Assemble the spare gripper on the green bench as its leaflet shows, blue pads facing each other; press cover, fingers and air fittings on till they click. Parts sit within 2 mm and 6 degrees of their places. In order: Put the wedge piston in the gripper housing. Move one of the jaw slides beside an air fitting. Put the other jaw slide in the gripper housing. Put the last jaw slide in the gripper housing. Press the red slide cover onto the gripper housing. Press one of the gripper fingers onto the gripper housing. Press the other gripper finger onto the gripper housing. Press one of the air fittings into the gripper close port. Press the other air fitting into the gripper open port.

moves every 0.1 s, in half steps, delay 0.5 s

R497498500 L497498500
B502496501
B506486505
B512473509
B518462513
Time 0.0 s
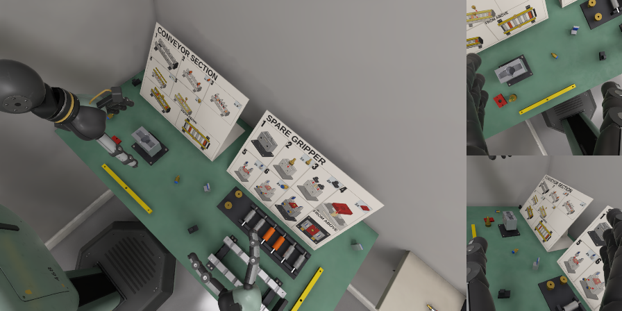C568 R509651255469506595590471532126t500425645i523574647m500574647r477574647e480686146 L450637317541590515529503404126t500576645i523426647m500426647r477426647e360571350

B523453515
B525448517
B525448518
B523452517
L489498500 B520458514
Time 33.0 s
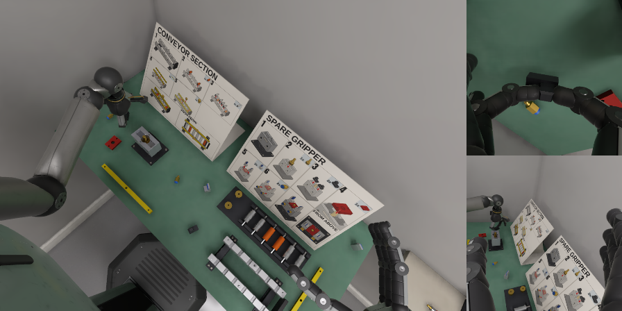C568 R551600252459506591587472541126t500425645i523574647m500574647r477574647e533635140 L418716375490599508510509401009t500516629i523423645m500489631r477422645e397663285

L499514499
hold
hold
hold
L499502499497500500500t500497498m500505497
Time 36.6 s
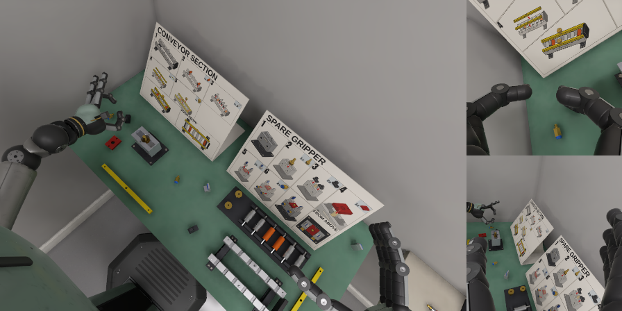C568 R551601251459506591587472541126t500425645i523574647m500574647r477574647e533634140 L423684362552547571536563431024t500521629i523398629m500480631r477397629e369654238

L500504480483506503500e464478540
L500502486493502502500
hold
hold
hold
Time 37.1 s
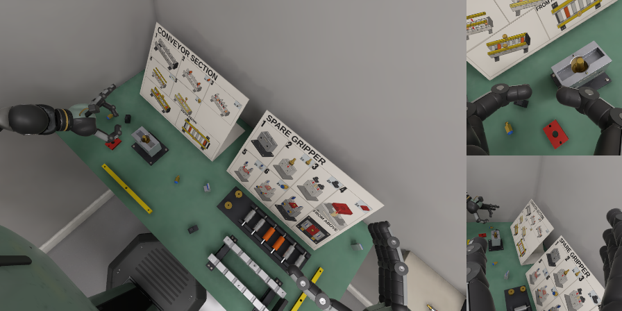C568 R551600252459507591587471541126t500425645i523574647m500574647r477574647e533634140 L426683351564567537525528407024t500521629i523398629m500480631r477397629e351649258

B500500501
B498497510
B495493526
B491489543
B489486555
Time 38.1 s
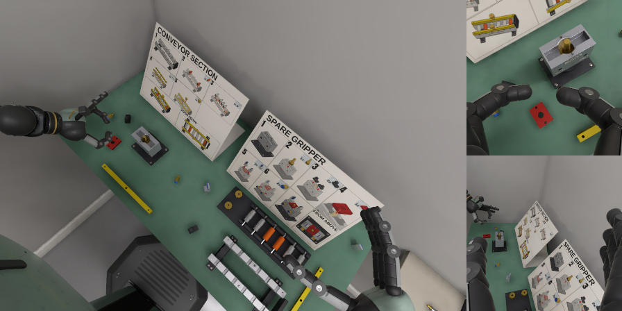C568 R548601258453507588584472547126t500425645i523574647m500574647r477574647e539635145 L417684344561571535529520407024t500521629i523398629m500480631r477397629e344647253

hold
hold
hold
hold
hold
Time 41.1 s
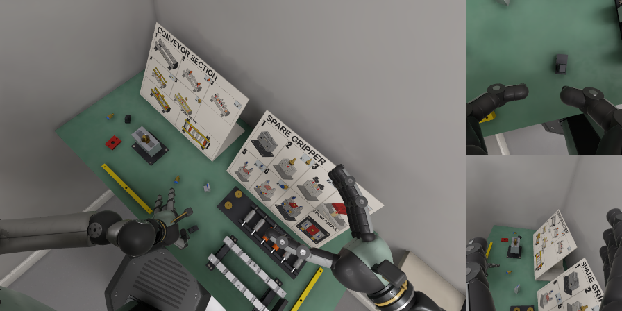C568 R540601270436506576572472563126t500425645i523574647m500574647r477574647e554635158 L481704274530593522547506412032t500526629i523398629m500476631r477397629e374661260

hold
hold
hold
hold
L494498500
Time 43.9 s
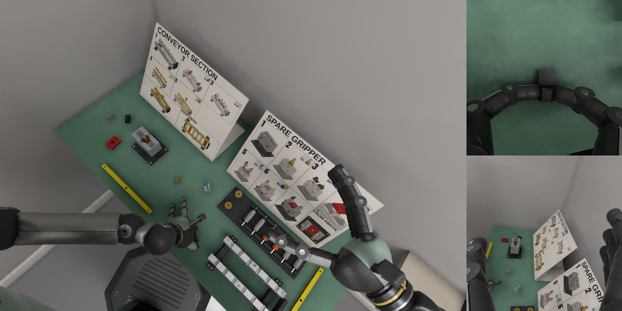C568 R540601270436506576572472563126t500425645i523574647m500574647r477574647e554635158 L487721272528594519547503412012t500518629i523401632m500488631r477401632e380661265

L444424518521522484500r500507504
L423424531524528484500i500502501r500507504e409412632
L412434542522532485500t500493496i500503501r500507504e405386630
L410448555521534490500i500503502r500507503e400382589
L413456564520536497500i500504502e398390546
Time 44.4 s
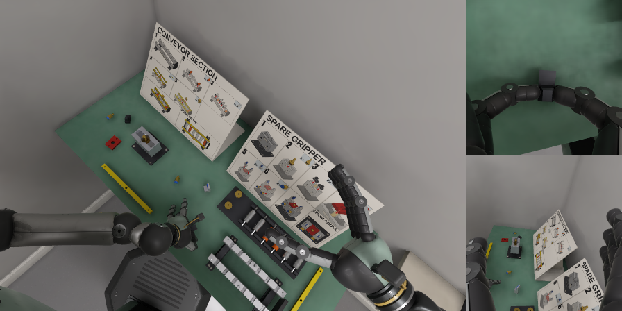C568 R540601270436506576572472563126t500425645i523574647m500574647r477574647e554635158 L485715272530593520545504411012t500518629i523408638m500488631r477410638e377661265

L421464573516536501500i500505503e410394527
L426472585511538505500i500502501e427394524
L432480596510540510500i500502501e447402521
L440484606507540513500
L449490610502540516500
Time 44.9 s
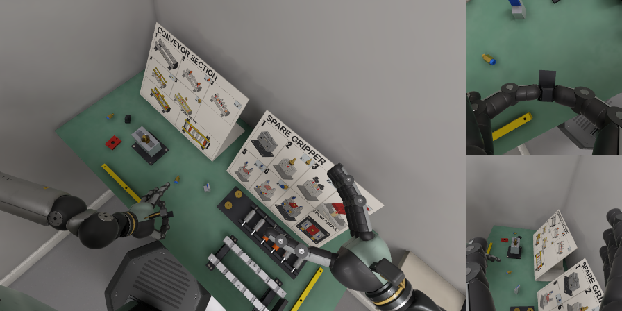C568 R540601271436506576572472563126t500425645i523574647m500574647r477574647e554635159 L466696283549583528521520404012t500517629i523414641m500488631r477419644e352636294

L458494615496542518500
L468496614492542520500i500502500
L477500619486540523500
L484504618482538524500
L492506603481534523500i500503501e616492573
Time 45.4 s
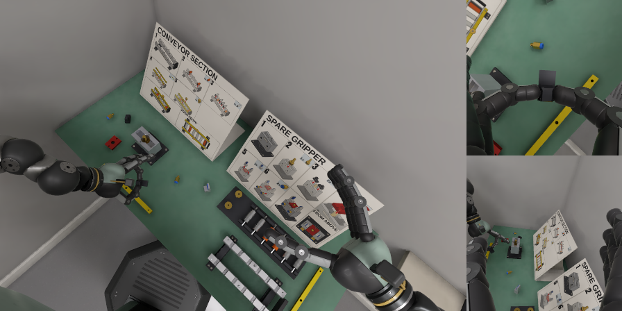C568 R540600270436506576572472563126t500425645i523574647m500574647r477574647e554635158 L447689306553583519484531406012t500518629i523418643m500488631r477422645e334609300

L498508579483526520500e613478565
L501508551490514513500e581478543
L500508525497506506500
L499504507
L497500500
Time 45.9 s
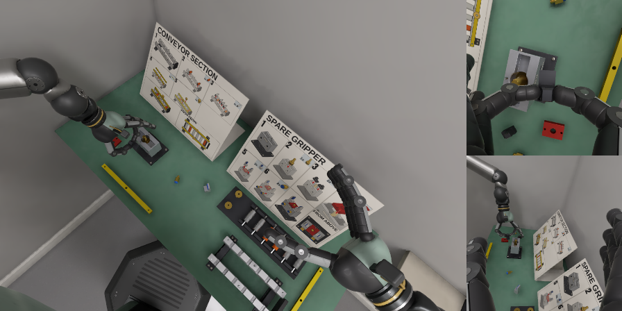C568 R540600270436507576572471563126t500425645i523574647m500574647r477574647e554635158 L438689338538592492445516418012t500518629i523420644m500488631r477422645e346604312

hold
hold
hold
hold
L501498496
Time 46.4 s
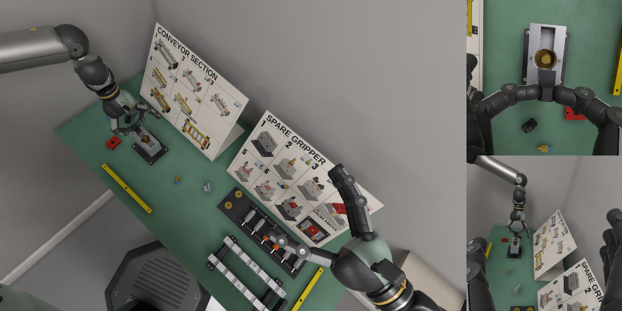C568 R540600270436506576572471563126t500425645i523574647m500574647r477574647e554635158 L437691351528594479434503425012t500518629i523423645m500488631r477422645e363600322

hold
hold
hold
L503502500497504500500
L507506501493506499500
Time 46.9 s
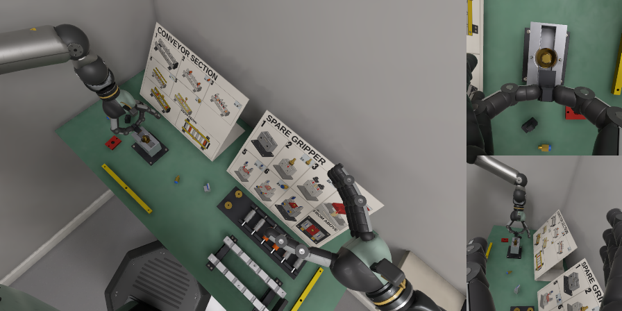C568 R540601271436507576572472563126t500425645i523574647m500574647r477574647e554635158 L438691351527594480434503425012t500518629i523423645m500488631r477422645e363600322

L506506500
L500508497
L497516497
L497522497
L497520497
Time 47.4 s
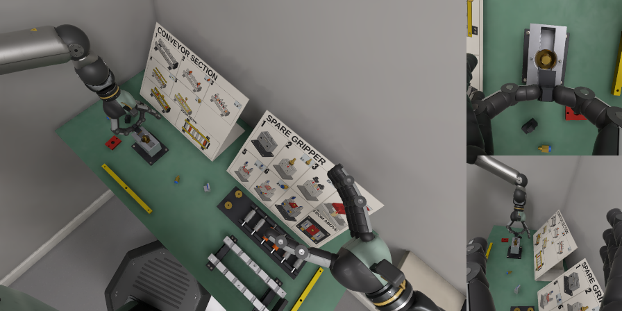C568 R540600270436507576572471563126t500425645i523574647m500574647r477574647e554635158 L438692351527594479433503426012t500518629i523423645m500488631r477422645e364600322

L499514499
L500510500
L499508499
L497508497
L499508499
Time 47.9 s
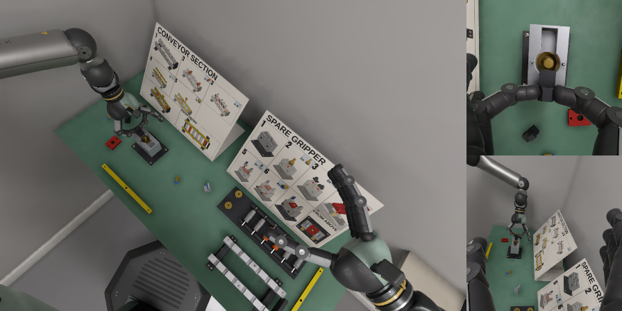C568 R540600270436507576572471563126t500425645i523574647m500574647r477574647e554635158 L439696351527593476432501427012t500518629i523423645m500488631r477422645e367602322

hold
hold
hold
hold
hold
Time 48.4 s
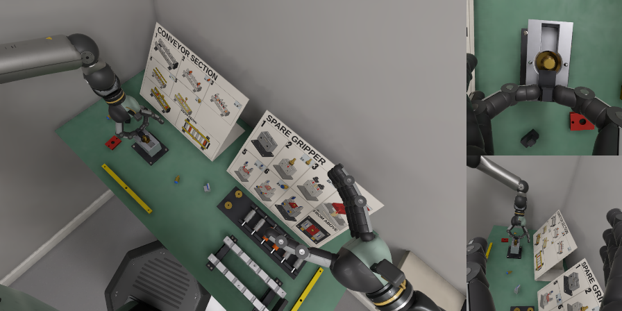C568 R540600270436506576572471563126t500425645i523574647m500574647r477574647e554635158 L439699351527593476432501427012t500518629i523423645m500488631r477422645e368604322

hold
L497498497
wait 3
L499500499t500496498m500506497
L499502499t500500501m500501500
Lt500501500m500499500
hold
Lt500502500m500498500
Lt500503500i500493497m500495500r500493497
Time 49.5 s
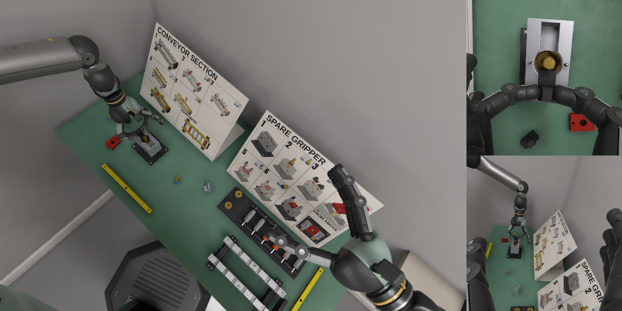C568 R540600270436507576572471563126t500425645i523574647m500574647r477574647e554635158 L439700351527593476432501427012t500518629i523423645m500488631r477422645e368604322

Lt500505500i500487493m500493500r500487493
Lt500503499i500482490r500482490
Lt500501499i500484490r500484490
Lt500498499i500487491m500499499r500488492
L497488500t500502500i500492494m500497500r500493494
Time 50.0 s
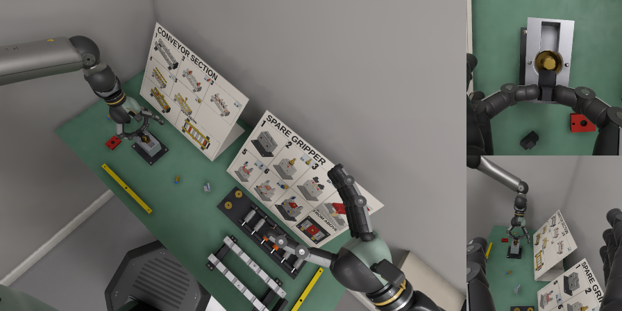C568 R540600270436507576572472563126t500425645i523574647m500574647r477574647e554635158 L439701351527593476432501427014t500519630i523423645m500487631r477422645e369605322

L494476503t500504500m500495499
L480468517503504500500i500498498m500496500r500496497
L465468536507512501500
L449490556517532505500i500498498m500499500
L439514569528554511500i500497497
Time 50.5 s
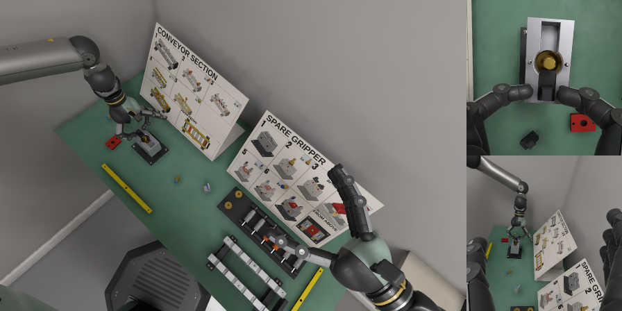C568 R540600270436507576572472563126t500425645i523574647m500574647r477574647e554635158 L439701351527593476432501427023t500521629i523402634m500481631r477402633e369604322

L442532569531564514500e537482514
L447544560530564515500
L457556547526560517500
L468562533520550517500
L483550517514532511500
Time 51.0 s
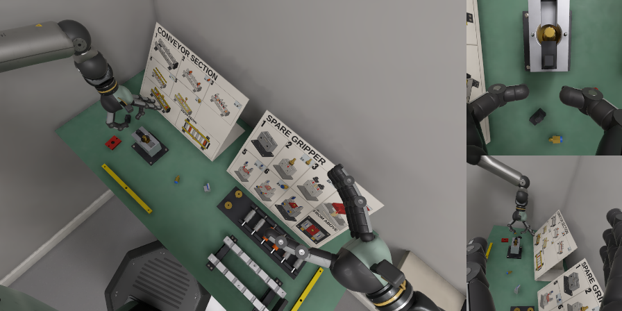C568 R540600270436507576572471563126t500425645i523574647m500574647r477574647e554635158 L430696361521596481420506441030t500525628i523400631m500477630r477398629e369599324

L493532504509514506500
L499516499
hold
L497498497500500500500
hold
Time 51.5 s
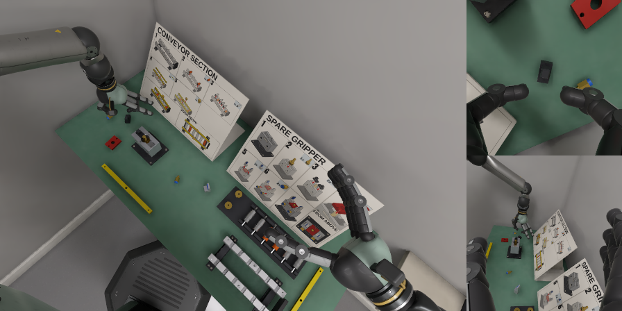C568 R540600270436507576572471563126t500425645i523574647m500574647r477574647e554635158 L418708375502600497401502488031t500525629i523400631m500477630r477397629e378600325

L500500497t500498500i500498498m500502500
L504512496500502500500t500494500m500505500
L507522493
L506528491m500505500
L504526493501502499500m500505500
L501520496t500498500m500505500
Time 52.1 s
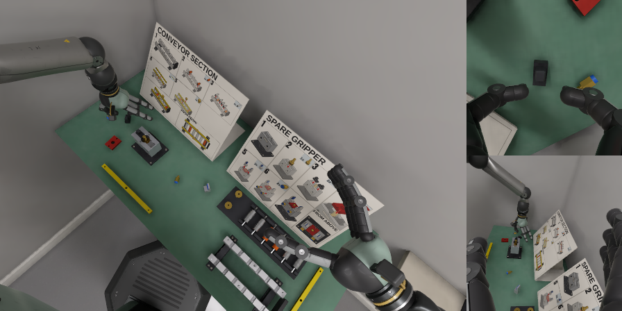C568 R540600270436507576572472563126t500425645i523574647m500574647r477574647e554635158 L418713376500600500400500495031t500525629i523400631m500477630r477397629e379602325

L499512499t500497500m500505500
Lt500497500m500505500
Lt500496500m500505500
L500498497t500496500m500505500
Lt500496500m500505500
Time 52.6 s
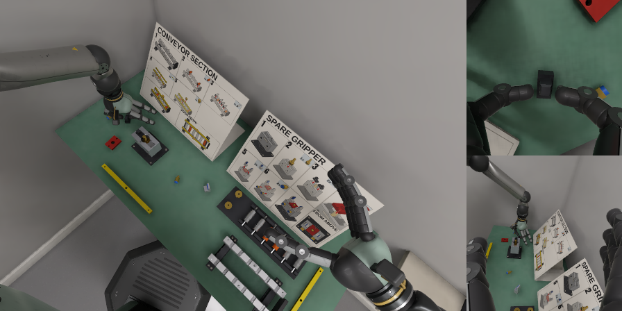C568 R540601270436507576572472563126t500425645i523574647m500574647r477574647e554635158 L419719374500600500400500496020t500520629i523400632m500483630r477397629e382605324

Lt500500499m500502499
Lt500498497i500499499m500505496r500504503
L497498497t500495496i500502502m500509494r500506505
L497494497t500494496i500505504m500509494r500506505
L499486499t500493497i500507505m500509495r500506505
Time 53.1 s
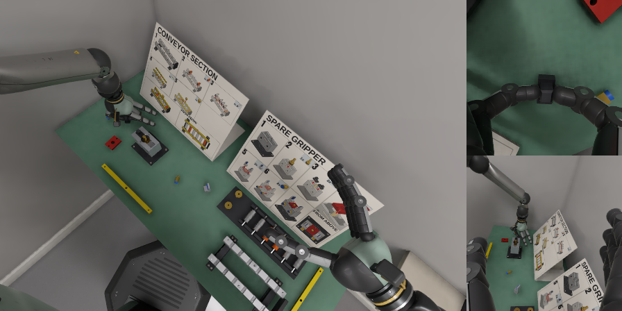C568 R540600270436507576572471563126t500425645i523574647m500574647r477574647e554635158 L419721374500600500400500496009t500516629i523400632m500489631r477397629e383607324

L500476497500498500500i500507505r500506505
L501456493504492499500i500506504r500507505
L507434487508484494500i500507504m500510495r500507504e443460504
L521414473513470493500i500506504r500507504
L535406456513458493500i500506503r500507504
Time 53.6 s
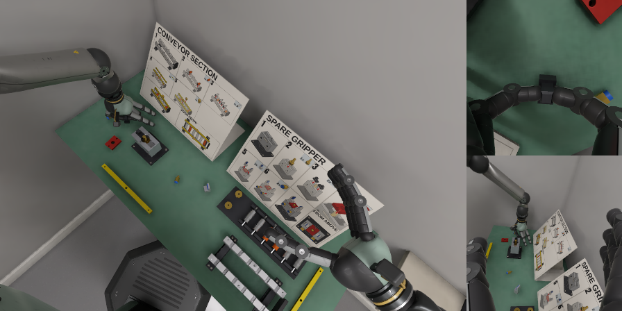C568 R540600270436507576572472563126t500425645i523574647m500574647r477574647e554635158 L419720374500600500400500496007t500516628i523405636m500491630r477403634e382606324

L551412441508450491500i500505503r500507504
L565428430501448493500i500503502r500507504
L574450421496448496500i500504502r500507503e530494509
L576466418490450499500i500502501e554490516
L571484421484458502500i500501500e572478520
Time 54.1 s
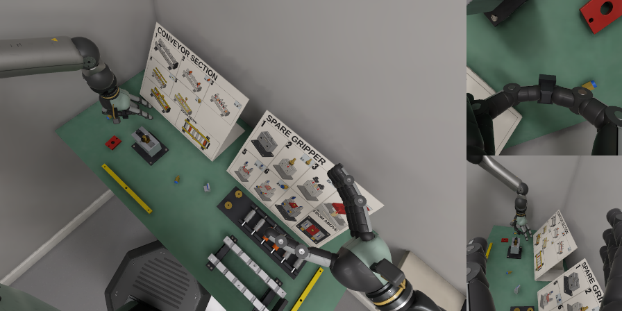C568 R540600270436506576572471563126t500425645i523574647m500574647r477574647e554635158 L423704370503600508402505479007t500515628i523414641m500491630r477412640e371598324

L558496431483466503500i500501500e577472519
L537506453489478503500e558478512
L517512474494490503500e537494505
L505508489i500502501
L499500496499500499500
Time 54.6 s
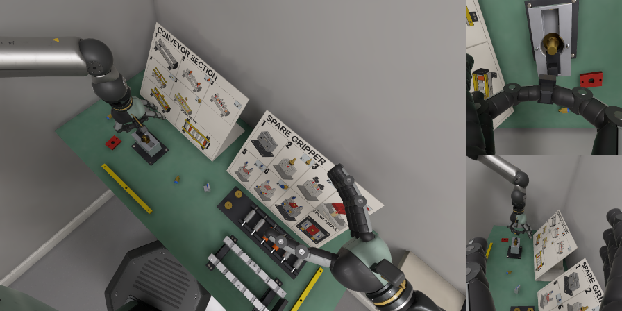C568 R540601270436506576572472563126t500425645i523574647m500574647r477574647e554635158 L442689350503600507423507437007t500515628i523419644m500491630r477422645e371594325

L496498499499500499500
hold
L499500499
L497508500506502497500
L496516499508502494500
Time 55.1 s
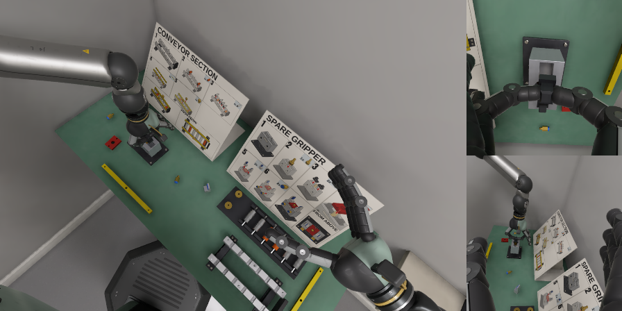C568 R540600270436506576572472563126t500425645i523574647m500574647r477574647e554635158 L449691341500600500433500426007t500515628i523421645m500491630r477422645e383590328

L494514497507500496500
L496510499
L497516500
L499522499
L499520499
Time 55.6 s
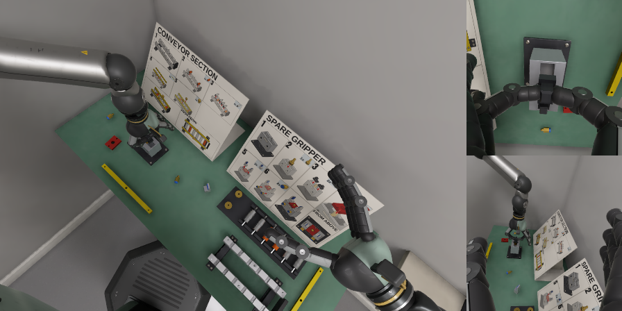C568 R540601270436506576572472563126t500425645i523574647m500574647r477574647e554635158 L449692341501600502432503427007t500515628i523422645m500491630r477422645e382590328

L499514499
L499510499
L499508499
L499508499
L499508499
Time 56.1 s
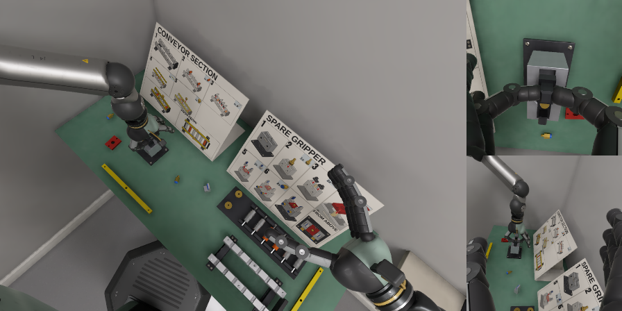C568 R540601270436506576572472563126t500425645i523574647m500574647r477574647e554635158 L449698341503600504432505427007t500515628i523422645m500491630r477422645e382594327

hold
L497500497
hold
hold
L499500499t500496498m500508495
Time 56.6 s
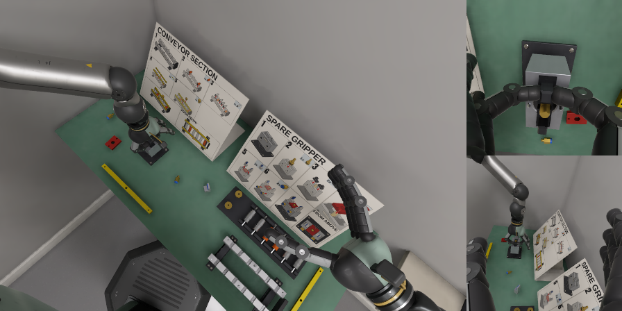C568 R540600270436506576572471563126t500425645i523574647m500574647r477574647e554635158 L449700341503600504432505427007t500515628i523422645m500491630r477422645e382596327

L499502499t500499500m500503499
Lt500501500m500500501
L496500499m500499500
Lt500501500
Lt500501500m500499499
Lt500503500i500498499m500497499r500498499
Lt500508500i500491495m500491499r500491495
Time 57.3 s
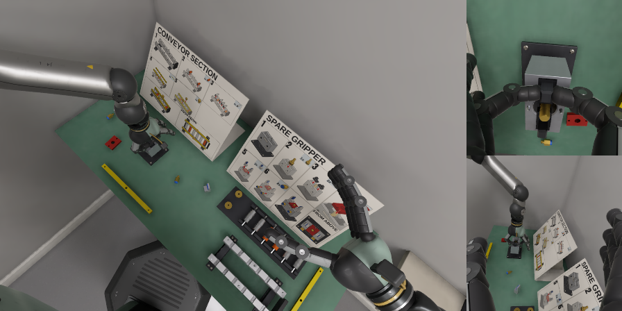C568 R540600270436506576572472563126t500425645i523574647m500574647r477574647e554635158 L449701341503600504432505427007t500516629i523422645m500491630r477422645e382596327

Lt500509501i500486492m500490500r500486493
L496500499t500509501i500484490m500494501r500482489
Li500487491r500486491
Lt500505501i500489492r500489492
L499502499i500492494r500493495
Lt500502502r500496496
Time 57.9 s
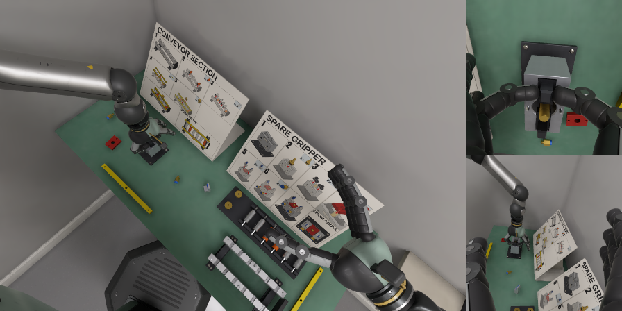C568 R540601270436506576572472563126t500425645i523574647m500574647r477574647e554635158 L449701341503600504432505427018t500520628i523418643m500484630r477418643e382596327

L499494499t500506502i500497498m500496500
L497482497t500510503m500491500
L492462500t500511501m500489499r500496496
L480438503t500508503m500489501r500496496
L451436511504498496500t500503502m500493502r500496496e443458498
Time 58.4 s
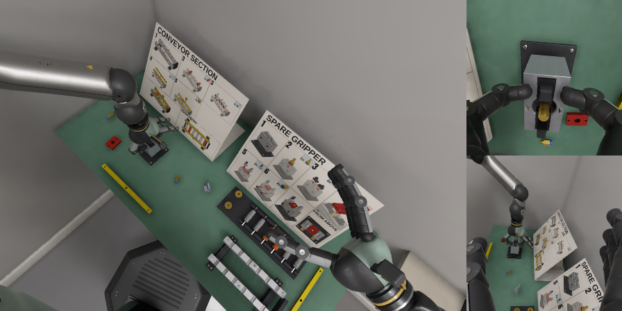C568 R540600270436506576572472563126t500425645i523574647m500574647r477574647e554635158 L449701341503600504432505427028t500526628i523400631m500480631r477399631e382596327

L413454518510496490500t500500501i500498498r500496496
L386484523507494487500r500496496
L380518523500492489500r500496496
L390550522491490492500
L406574520483490495500t500499499
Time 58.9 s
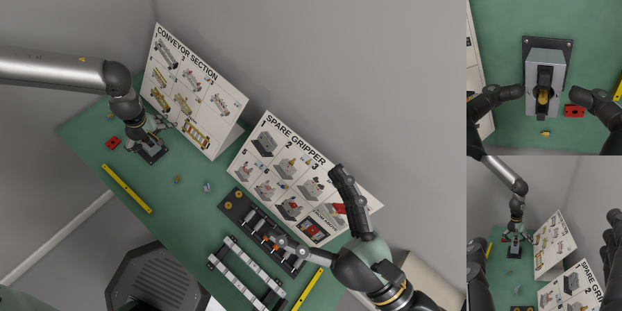C568 R540601270436506576572472563126t500425645i523574647m500574647r477574647e554635158 L447693342503600504432505427047t500536630i523399631m500471631r477401632e379592327

L431586517479494499500e496524493
L456588508479496502500r500496496e530532509
L477574503484496502500e538536512
L490550499493498502500
L496526496r500494494
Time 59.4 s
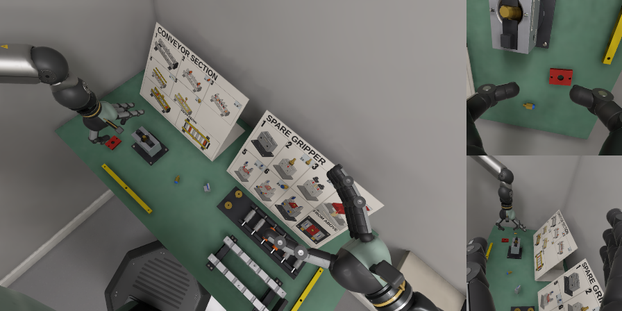C568 R539600270436507576572471563126t500425645i523574647m500574647r477574647e554635158 L419693348511599507438513422051t500536632i523399631m500467633r477402633e350590318

hold
L499500499
Lr500496496
hold
hold
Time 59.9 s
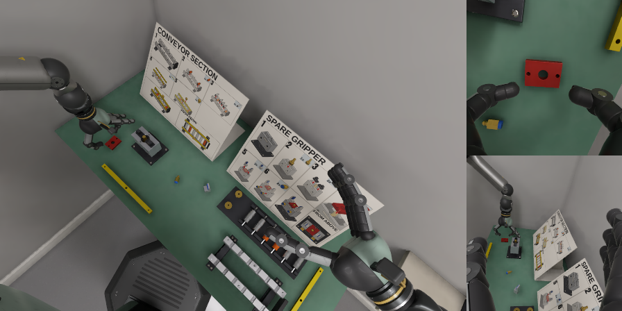C568 R540601271436507576572472563126t500425645i523574647m500574647r477574647e554635158 L408714350511599491441500419050t500535631i523399631m500467633r477402633e354598319

hold
L501496499
Lr500496496
hold
hold
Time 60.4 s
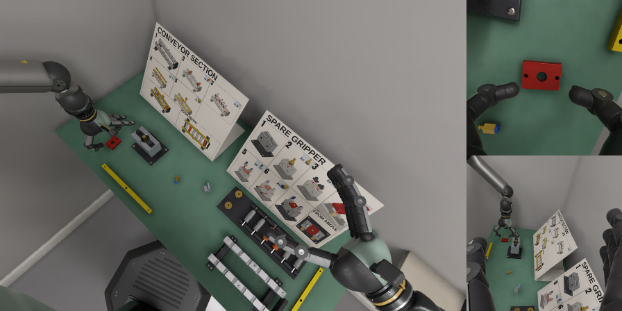C568 R540601270436507576572472563126t500425645i523574647m500574647r477574647e554635158 L408716350511599492441500419051t500535631i523399631m500467633r477401633e354598318

L501512499
L504524499r500496496
L504528499500502500500
L501524499
L501516496
L500508497r500496496
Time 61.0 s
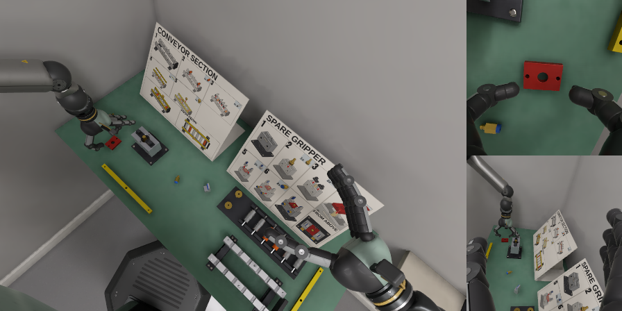C568 R540600270436507576572471563126t500425645i523574647m500574647r477574647e554635158 L409716350511599492441500419051t500535631i523399631m500467633r477402633e355599319

L499504499
hold
Lr500496497
hold
Lt500498498i500498498m500501498r500495495
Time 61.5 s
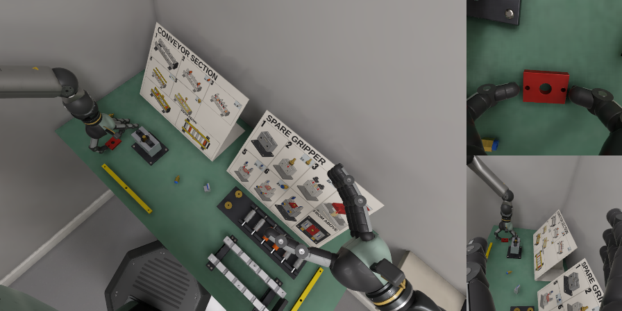C568 R540600270436507576572472563126t500425645i523574647m500574647r477574647e554635158 L410722350511599491441500420051t500535631i523399631m500467633r477402633e358602319

L499502499t500495498m500505498r500497497
L497504497
Lm500504499
Lt500502501m500501499
Lt500501501i500499499m500505498r500502502
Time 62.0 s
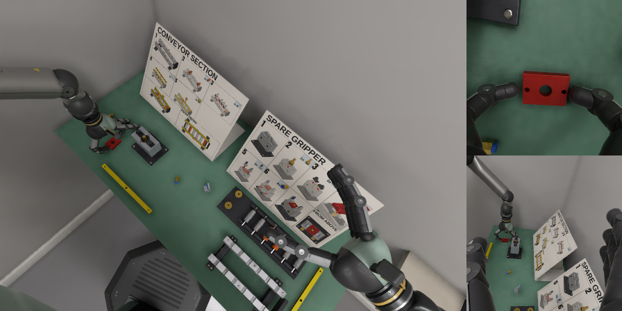C568 R540600270436507576572472563126t500425645i523574647m500574647r477574647e554635158 L410722350511599492441500420051t500535631i523399631m500467633r477400632e358603319

Lt500498500i500502502m500508497r500506505
L499496499t500496500i500505504m500509497
L499494499i500507505m500506499r500506505
L499490499t500497499i500505504m500503500r500506505
L500482497t500497498i500504503r500506505
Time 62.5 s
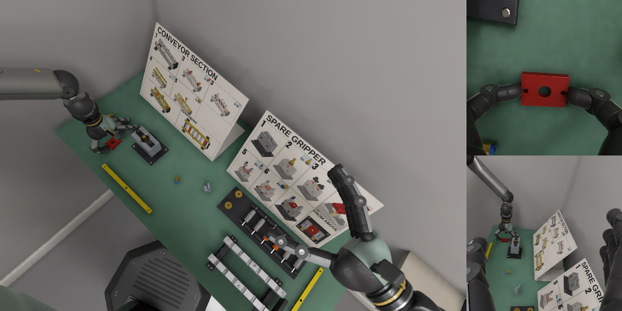C568 R540600270436507576572471563126t500425645i523574647m500574647r477574647e554635158 L409723350511599492441500420045t500533629i523400631m500470630r477397629e358603319

L503464497501500499500i500504502m500504499r500507505
L507442498506502497500t500496498i500501501m500505499
L518420498506504497500t500494498i500503502m500508498e477458500
L532408495506504497500t500493498i500505503m500509498r500505503e483452503
L552410492504506499500i500504502r500506503
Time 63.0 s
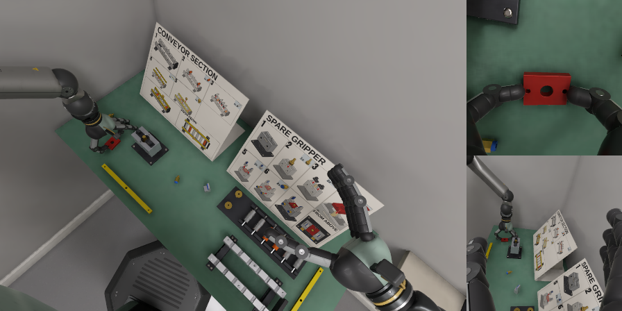C568 R540600270436507576572471563126t500425645i523574647m500574647r477574647e554635158 L409721350511599492441500419042t500532630i523406637m500473630r477404635e358602319

L566422489501508499500i500504502m500509497r500506504
L582438490499508501500i500504502r500506503
L590456487496506504500i500506503r500505503
L587476487494506503500i500506503r500503501
L576494487493506502500i500505502r500502501e578500523
